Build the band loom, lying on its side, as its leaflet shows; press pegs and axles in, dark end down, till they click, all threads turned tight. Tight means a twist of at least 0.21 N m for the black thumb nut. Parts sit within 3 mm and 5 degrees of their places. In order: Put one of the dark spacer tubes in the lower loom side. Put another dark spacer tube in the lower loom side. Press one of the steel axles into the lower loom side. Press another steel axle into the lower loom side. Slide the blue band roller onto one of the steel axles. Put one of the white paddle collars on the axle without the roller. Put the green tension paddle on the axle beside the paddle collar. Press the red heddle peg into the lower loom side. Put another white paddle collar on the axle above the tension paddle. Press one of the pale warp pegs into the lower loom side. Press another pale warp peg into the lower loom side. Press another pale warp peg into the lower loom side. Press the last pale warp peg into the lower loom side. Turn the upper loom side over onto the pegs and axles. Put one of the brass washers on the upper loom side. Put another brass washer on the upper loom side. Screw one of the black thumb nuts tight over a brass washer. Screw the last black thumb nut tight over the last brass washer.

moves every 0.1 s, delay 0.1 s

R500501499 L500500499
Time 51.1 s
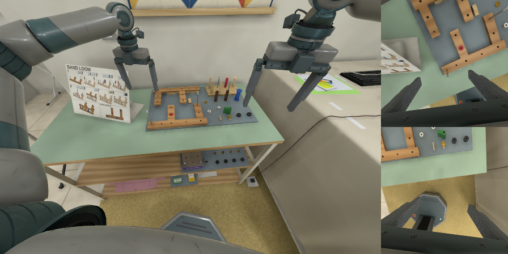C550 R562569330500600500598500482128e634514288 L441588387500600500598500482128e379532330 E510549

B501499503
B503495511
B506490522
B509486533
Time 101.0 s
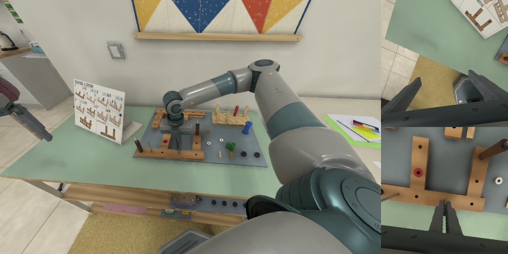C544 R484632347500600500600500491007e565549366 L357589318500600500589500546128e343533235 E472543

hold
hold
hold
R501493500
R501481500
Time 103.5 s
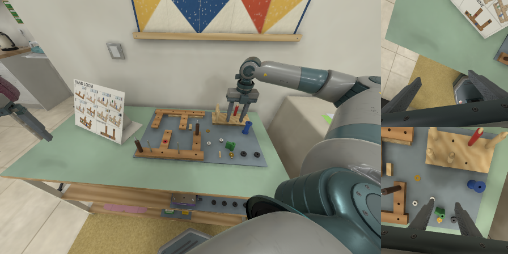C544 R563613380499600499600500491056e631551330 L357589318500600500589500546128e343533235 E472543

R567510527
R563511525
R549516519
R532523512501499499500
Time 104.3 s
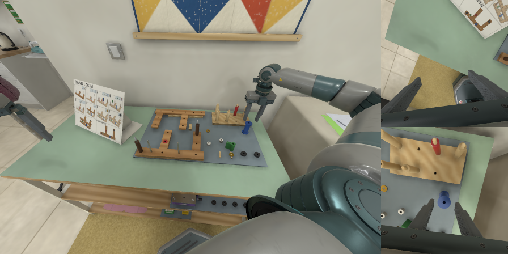C544 R587623390500600499600500492056e637555322 L357589318500600500589500546128e343533235 E472543

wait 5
R499500499
hold
hold
R499509498
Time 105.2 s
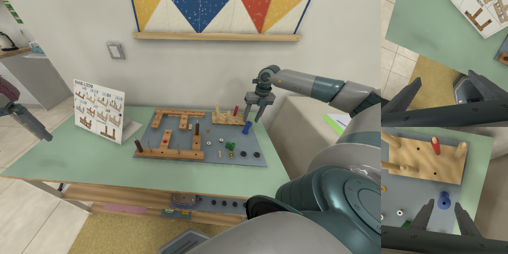C544 R587623390500600500600500492056e637555322 L357589318500600500589500546128e343533235 E472543

R499518498
R500525498
R500526499
R500520499
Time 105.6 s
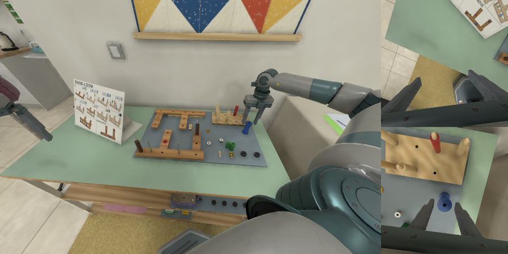C544 R587629390500600500600500492056e637556322 L357589318500600500589500546128e343533235 E472543

R500513499
hold
R500503499
hold
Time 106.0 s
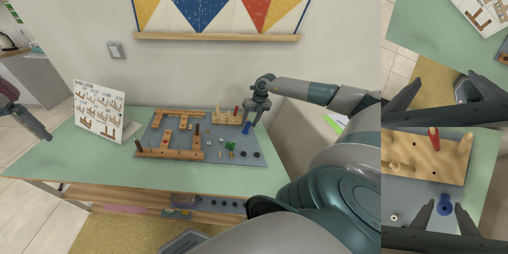C544 R587633390500600500600500492056e637556322 L357589318500600500589500546128e343533235 E472543

R500501499500500500460
R500500499500500500460
R500500499500500500460
hold
R500500499500500500460
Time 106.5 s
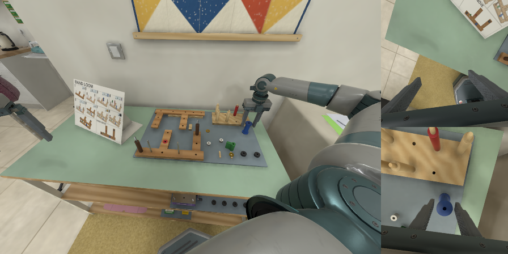C544 R587633390500600500600500492039e637556322 L357589318500600500589500546128e343533235 E472543

R500500499500500500490
R500499499500500500490
R498492498500500500490
R494483497
R480476491
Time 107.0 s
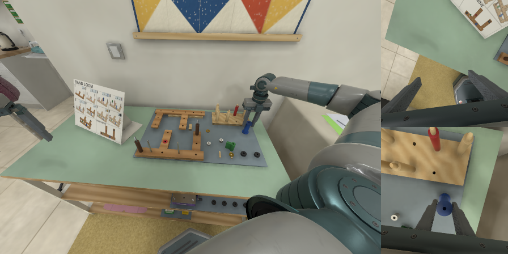C544 R586631390500600500600500492039e637556322 L357589318500600500589500546128e343533235 E472543

R464473484e494491509 Le500501501
R449474477
R440476474
R437479471
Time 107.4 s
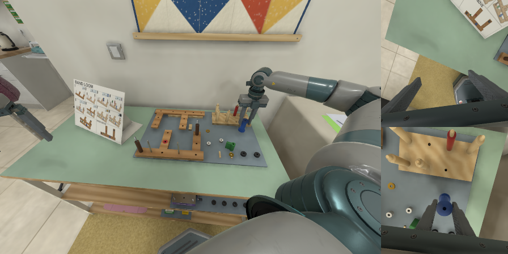C544 R573623384501600500600499492039e634554326 L357589318500600500589500546128e343534235 E472543

R435480471500500501500
R435480471e472486529
R435480471
R435480471
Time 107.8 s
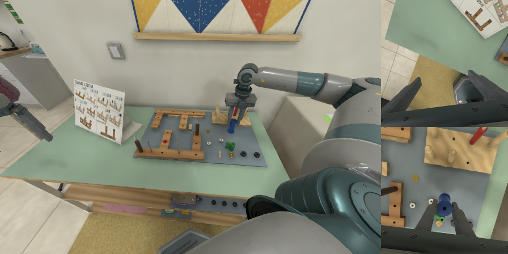C544 R552616376500600500600500492039e626550335 L357589318500600500589500546128e343534235 E472543

R435480471
R435480470
R434480470e452479534
R434480470e448476533
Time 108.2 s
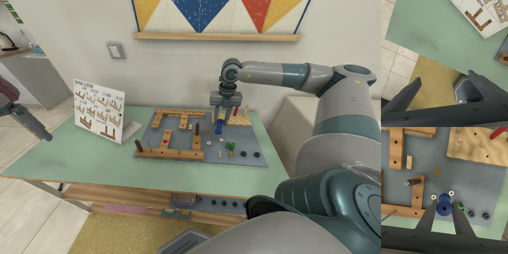C544 R532610367500600500600500492039e614545345 L357588318500600500589500546128e343534235 E472543

R434480471
R435480471
R435481471
R435480471e436478524
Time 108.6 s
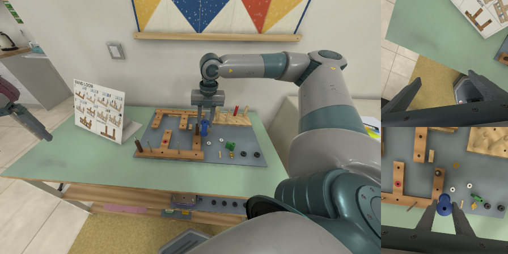C544 R511604359500600500600500492039e596537355 L357589318500600500589500546128e343534235 E472543

R435481471e434476520
R438481472e435477516
R443484474e439480512
R456495480e452490509
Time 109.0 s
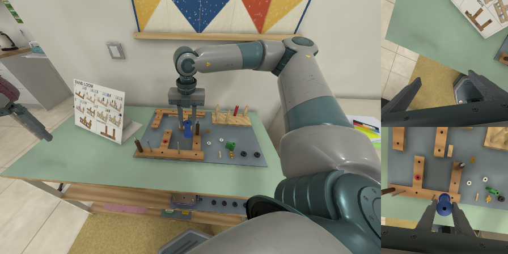C544 R492598351501600500600500492039e576530361 L357589318500600500589500546128e343534235 E472543

R471506486e468497506
R485513492
R494513496
R499509498
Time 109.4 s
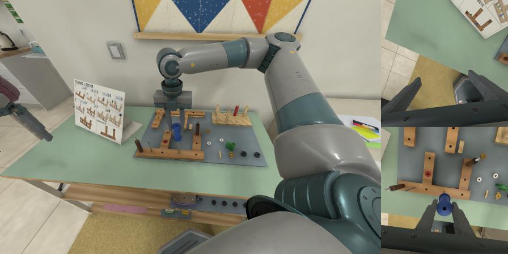C544 R484599347500600500600500492039e568529363 L357589318500600500589500546128e343534235 E472543

hold
hold
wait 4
R502500500
hold
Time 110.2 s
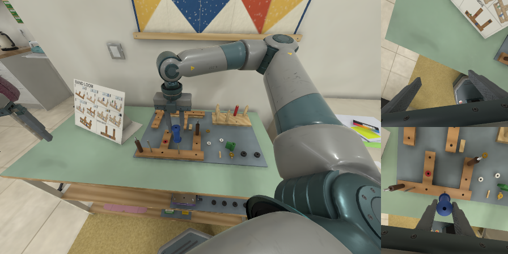C544 R484601347500600500600500492039e567531363 L357589318500600500589500546128e343534235 E472543

hold
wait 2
R501507499
R501512498
R501516498
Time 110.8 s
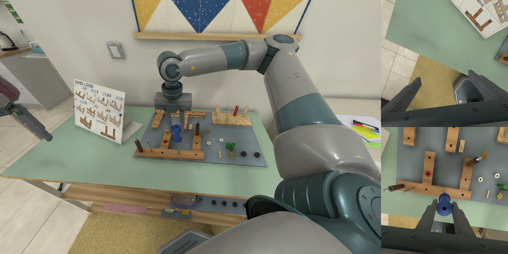C544 R484601347500600500600500492039e568531363 L357589318500600500589500546128e343534235 E472543

R501516499
R501519499
R501524499
R501536499
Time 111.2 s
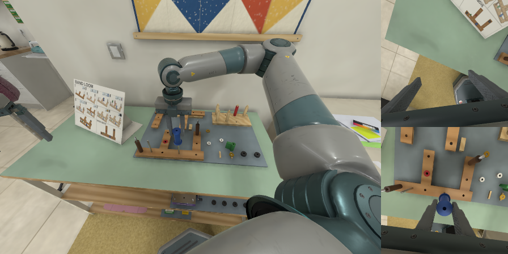C544 R484606347500600500600500492039e567534364 L357589318500600500589500546128e343534235 E472543

R501547499e498525505
R501551499e497527505
R501547499e497525504
R501536499e498520503
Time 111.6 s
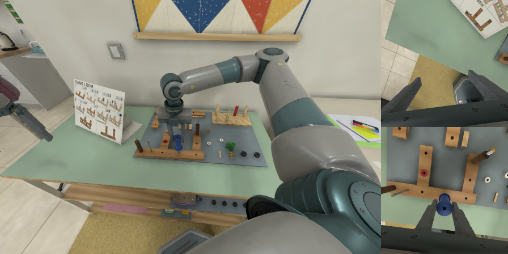C544 R485619347500600500600500492039e567541365 L357589318500600500589500546128e343534235 E472543

R501525499e497513501
R501514499
hold
hold
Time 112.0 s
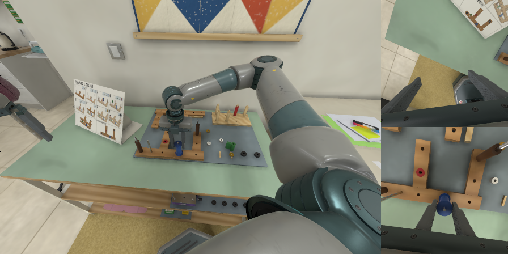C544 R485628347500600500600500492039e566545366 L357588318500600500589500546128e343534235 E472543

hold
hold
R500501499500500500514
hold
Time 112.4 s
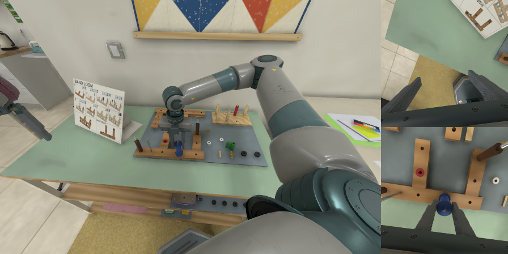C544 R485628347500600500600500492043e566545366 L357588318500600500589500546128e343533235 E472543

hold
hold
R501495500
R501486500
R504470501
